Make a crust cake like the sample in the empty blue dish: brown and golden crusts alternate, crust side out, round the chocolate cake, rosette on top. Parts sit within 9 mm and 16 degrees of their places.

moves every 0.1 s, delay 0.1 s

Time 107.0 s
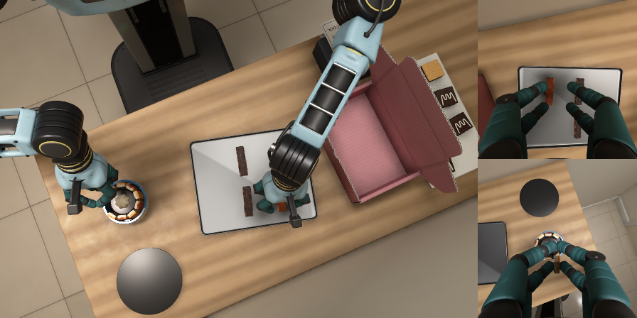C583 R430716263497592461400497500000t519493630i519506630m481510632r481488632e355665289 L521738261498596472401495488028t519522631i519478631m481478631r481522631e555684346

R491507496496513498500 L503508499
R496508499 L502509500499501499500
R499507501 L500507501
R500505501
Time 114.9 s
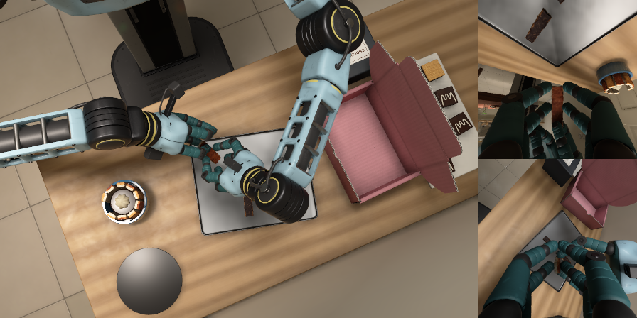C583 R483715291563577505566449446000t519494632i519508632m481511632r481488632e372670281 L489725281451578539437500422015t519515631i519485631m481484631r481516631e539687333

Rt500505497i500492496m500488495r500512495
Rt500502499i500497499m500493498r500507498 Lr500495499
Ri500497499 Lt500506500i500494500m500498499r500502499
R500499501 L500498501t500508500i500492500m500495499r500504499
R500497502m500493497 L501497501i500493500m500494499r500506499
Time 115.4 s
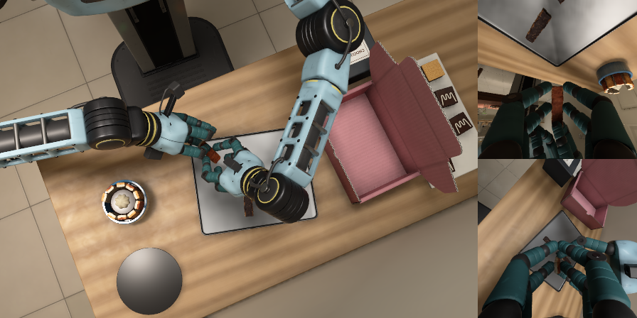C583 R483715291563577505566449446000t519494630i519507631m481511632r481489632e372670281 L489725281451578539437500422016t519516631i519484631m481484631r481516631e539687333

R498492503r500507497 L504497498m500495500r500505500
R495488505 L508498496
R492485504500502501500 L513499493499500499500m500498501r500502501
R488485502502506502500 L517499494497501498500
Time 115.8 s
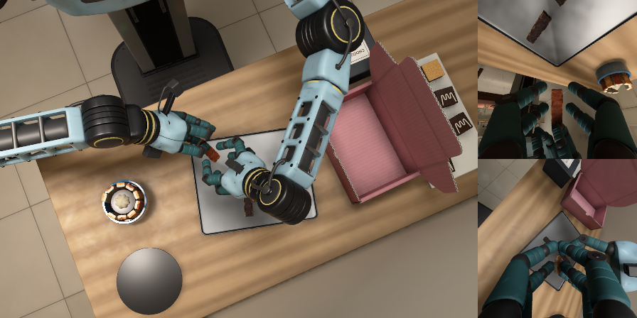C583 R482713292563577505567449446000t519494630i519507631m481511632r481489632e371669281 L490724280451578539437500422030t519523631i519477631m481478631r481522631e538686333

R480490494507516505500 L523496500492503496500
R472497485512526508500 L528493508486506493500t500506500i500494500m500493500r500507500e528488516
R466502477516536509500 L531491515482508490500t500515500i500485500m500485500r500515500e537487525
R463504473517541509500 L532490519480509488500
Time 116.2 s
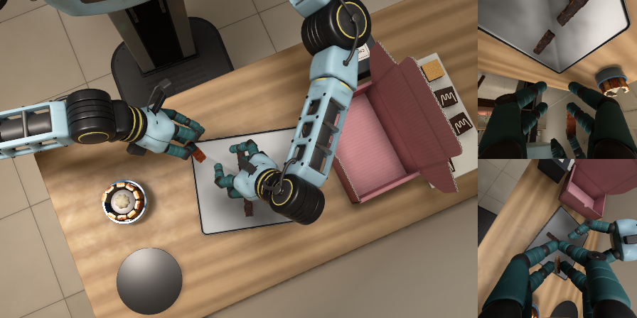C583 R475709290560580500559456432000t519494630i519507631m481511632r481489632e366667283 L497723279455583534435496424032t519524631i519476631m481476631r481524631e542683335

R461505471516545508500 L533489520480509488500
R461506471515546508500 L533489519480510487500
R460506470513547506500e481496511 L534489519481510487500
R460506470512547505500e483495511 L534489519482510486500
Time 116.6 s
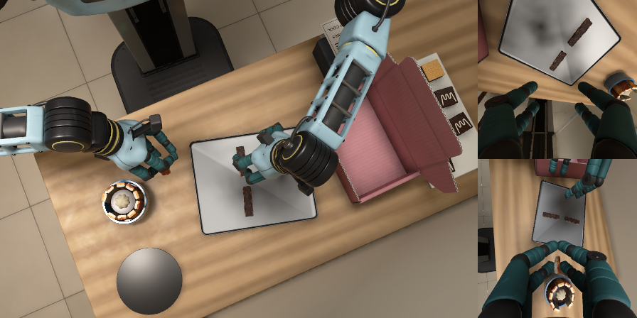C583 R462711280549586489519477405000t519494630i519507631m481511632r481489632e358666287 L509720285471594515426488434059t519538631i519463631m481463631r481537631e556679346

R460506470510548503500 L534490519482510485500
R460506470508548501500 L533490519482511485500
R460506470506549499500 L533490519483511484500
R460506470505549498500 L533490519484511484500
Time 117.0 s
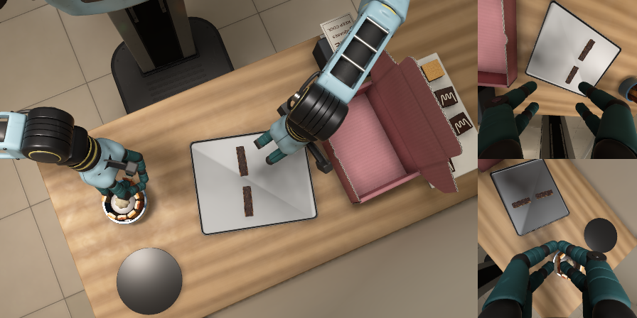C583 R448713269536590477464490407000t519494630i519507631m481511632r481489632e352665291 L522717290488599495416487447060t519538631i519462631m481462631r481537631e565676359

R461506470503548496500 L533491519484510483500
R463506471502546495500 L531492518486509484500
R471505478500536495500 L524495514489507487500
R480506485499525497500 L516498510493505491500
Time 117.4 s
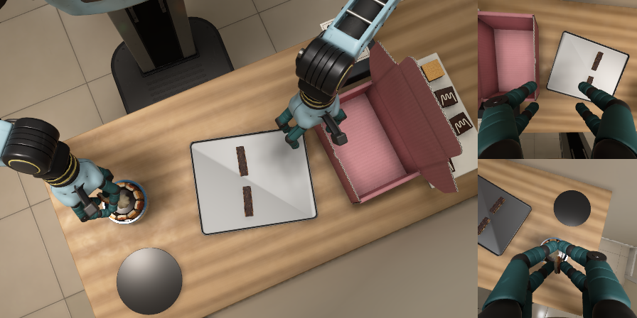C583 R434716258523590464419497441000t519494630i519507631m481511632r481489632e346666296 L534714296506597475409495460060t519538631i519462631m481462631r481537631e571673374

R489508492499513499500 L509503505496503495500
R495509497 L504507502
R498507500 L501507501
R499504501t500501499 L500505501
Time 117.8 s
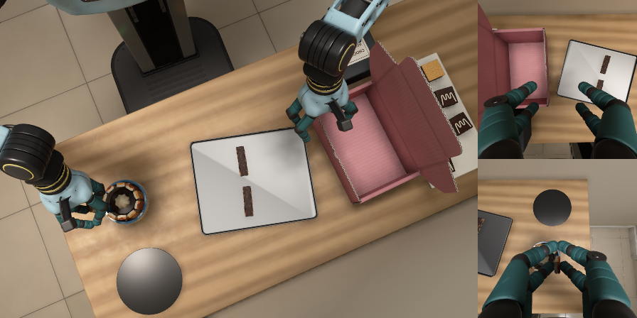C583 R428718254517590459408500461000t519494630i519507631m481511632r481489632e345667297 L539714298512594468406500465060t519538631i519462631m481462631r481537631e572672380

hold
Rt500502499
R500500501
hold
hold
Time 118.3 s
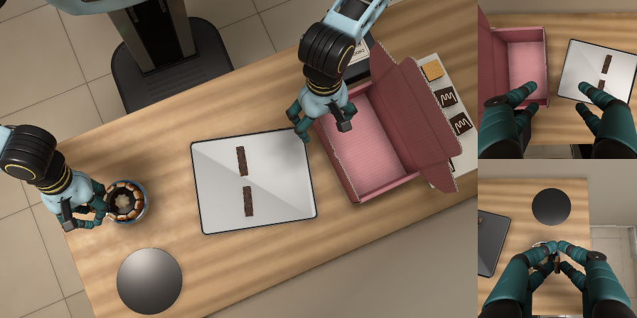C583 R428719254517590459408499461000t519494630i519507630m481511632r481489632e345667297 L539715298512594468406500465060t519538631i519462631m481462631r481537631e572672380

hold
L499499501
L498499501
hold
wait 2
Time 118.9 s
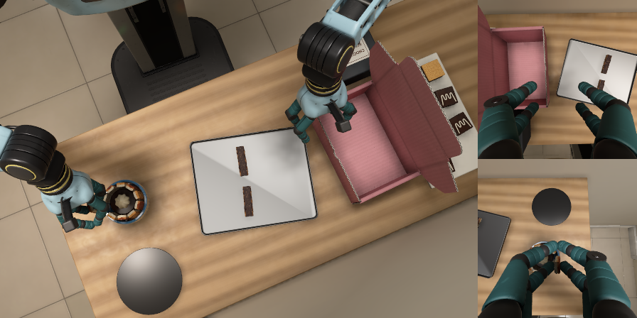C583 R428719254517590459408499461000t519494630i519507630m481511632r481489632e345667297 L538715298512594468407500465060t519538631i519462631m481462631r481537631e572672380

hold
R500501501500501499500
R500508501
R500515501
R500521501
R500523502
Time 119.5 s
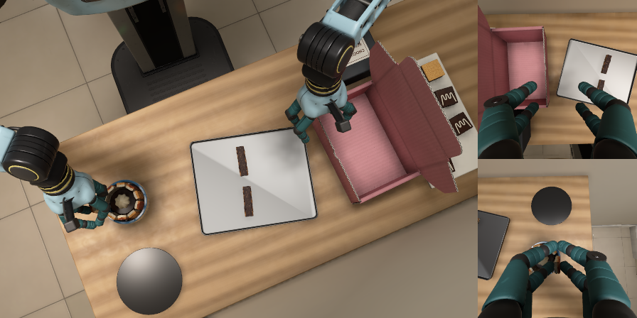C583 R428723254517590459408500462000t519494630i519507630m481511632r481489632e345668297 L538715298512594468407500465060t519538631i519462631m481462631r481537631e572672380

R501518502500500500500e503501497
R502513503e505500496
R503508503
R503507503
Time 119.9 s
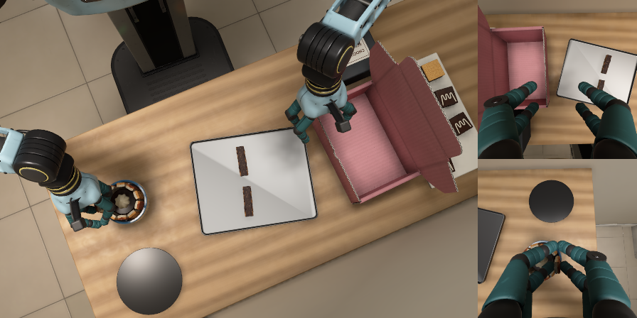C583 R429729255517590459408500462000t519494630i519507630m481511632r481489632e346669297 L538715298512594468407500465060t519538631i519462631m481462631r481537631e572672380

R502507502
R501508501
R500513501
R500517501
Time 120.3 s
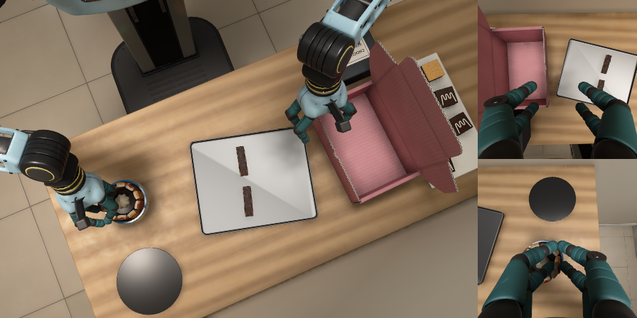C583 R430732255517590459408500462000t519494630i519507630m481511632r481489632e347670296 L538715298512594468407500465060t519538631i519462631m481462631r481537631e572672380

R500519501
R499518501
R499513501
R499507501
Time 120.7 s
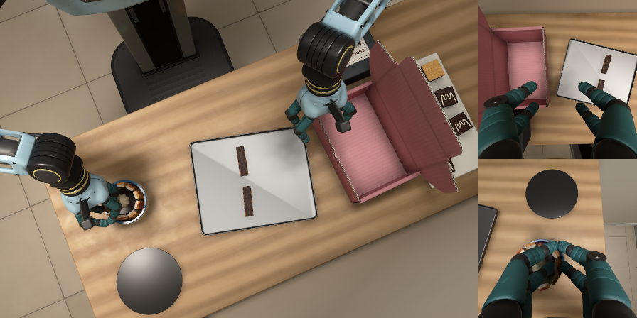C583 R430739255517590459408500462000t519494630i519507630m481511632r481489632e348672295 L538715298512594468407500465060t519538631i519462631m481462631r481537631e572672380

R500503501t500499500i500500499m500496498r500504498
Rt500494501i500505500m500502499r500499499
R500500501t500490501i500509501m500505500r500495500
Rm500506500r500495500
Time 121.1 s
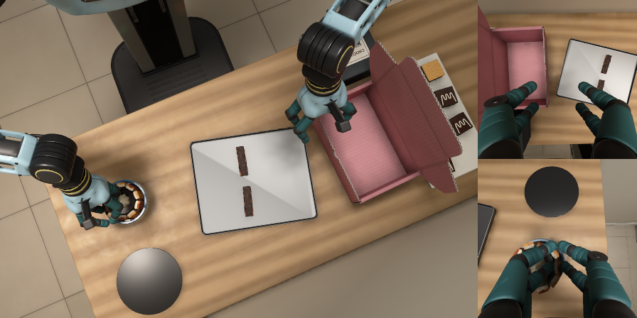C583 R430740255517590459408500462002t519491631i519509630m481512631r481488631e348672295 L538715298512594468407500465060t519538631i519462631m481462631r481537631e572672380

Rm500505500
Ri500503500m500502500
hold
hold
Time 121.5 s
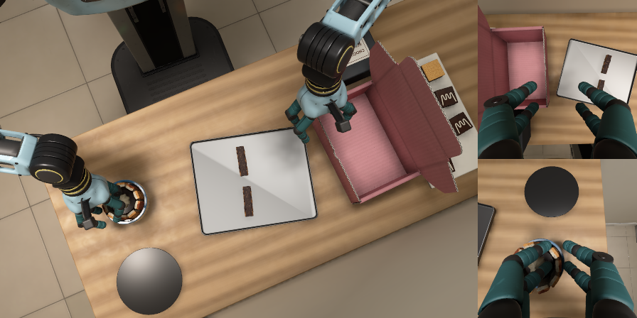C583 R430740255517590459408500462016t519484631i519516631m481517631r481484631e348672295 L538715298512594468407500465060t519538631i519462631m481462631r481537631e572672380

hold
R500494501
R499487501
R499475501
R498467501
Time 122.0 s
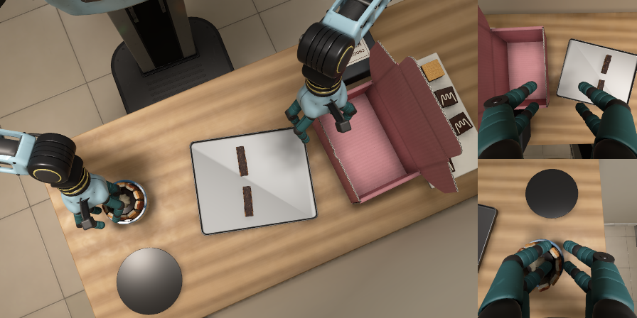C583 R430737255517590459408500462016t519484631i519516631m481517631r481483631e348672295 L538715298512594468407500465060t519538631i519462631m481462631r481537631e572672380

R494467499501500500500
R487470496503501501500
R473468491506501503500
R461463487508502504500t500494500i500505500m500505500r500495500
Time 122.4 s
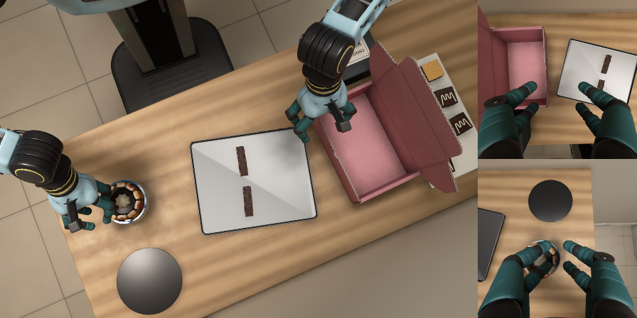C583 R427726254516591461407500462016t519484631i519516631m481517631r481483631e345669297 L538715298512594468407500465060t519538631i519462631m481462631r481537631e572672380

R462466488507502503500t500483500i500517500m500516500r500484500
R472476492505501502500i500516500
R485487496
hold
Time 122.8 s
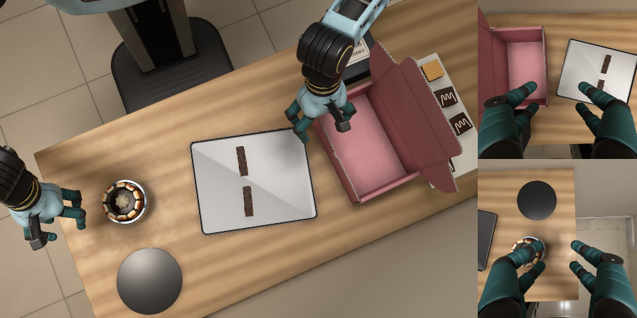C583 R415716250513594468407501464044t519469632i519530631m481529632r481471632e340665303 L538715298512594468407500465060t519538631i519462631m481462631r481537631e572672380

hold
hold
hold
hold
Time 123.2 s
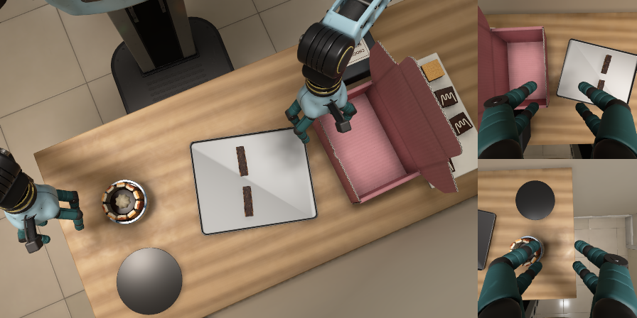C583 R414715250513594468407500464050t519467631i519533631m481532632r481467631e340665304 L538715298512594468407500465060t519538631i519462631m481462631r481537631e572672380

hold
hold
hold
hold
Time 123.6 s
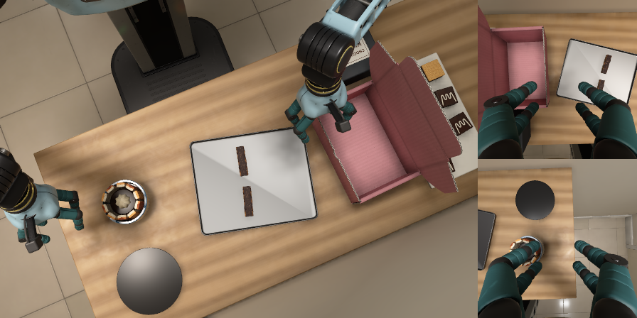C583 R414715250513594468407500464050t519467631i519533631m481533632r481467631e340665303 L538715298512594468407500465060t519538631i519462631m481462631r481537631e572672380

hold
hold
hold
hold
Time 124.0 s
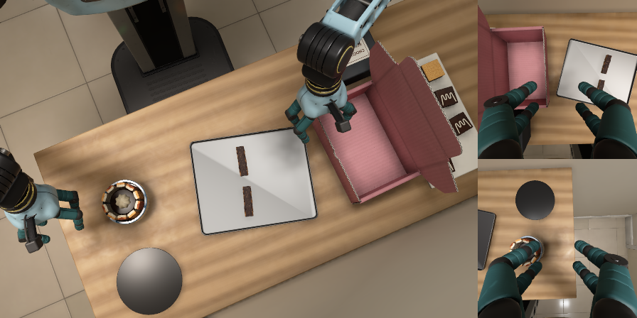C583 R414715250513594468407500464050t519467631i519533631m481533632r481467631e340665303 L538715298512594468407500465060t519538631i519462631m481462631r481537631e572672380

done
